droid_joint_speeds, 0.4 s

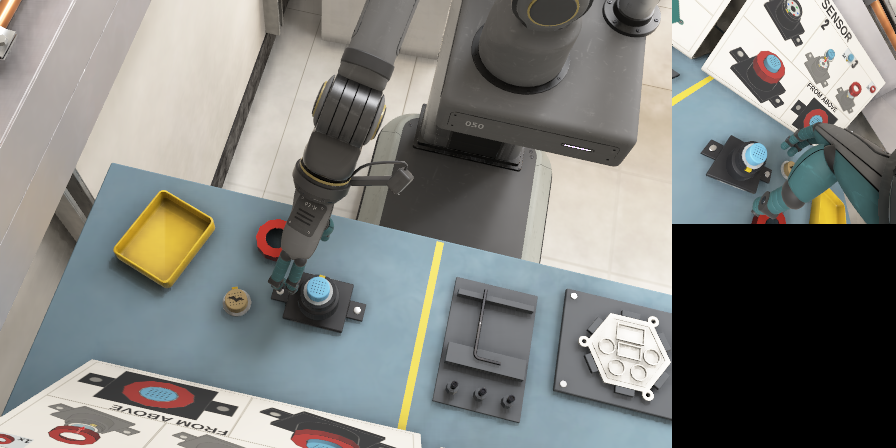R joints 80 28 58 107 -39 25 17, 491 -220 85, -2 0 -100, 95 -32 -2, 66, tips 13 0 105, 18 79 105, 3 79 105. Torso joints 480. Base. Camera 815 -124 929, -41 -8 -91, -24 97 2

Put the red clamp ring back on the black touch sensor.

[0.34, 1.13, 0.60, -0.64, 0.10, 1.13, -2.08, 0.13, 0.000, 0.000, 0.000, 0.000, 0.000, 0.000, 0.000, 0.000, 0.000, 0.001, 0.000, 0.000, 0.000]
